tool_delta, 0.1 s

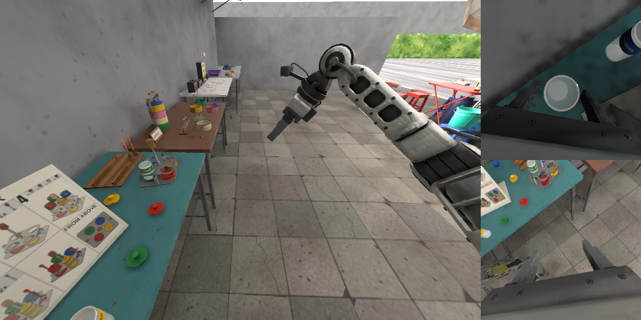R 110 216 442, -47 86 21, 44 2 90, 80. L -799 493 -28, -30 88 36, 76 0 65, 80. Base. Camera 560, 0 60 80, 100 0 0

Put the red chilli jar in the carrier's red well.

R500500500 L500500500500500500471 B500500500
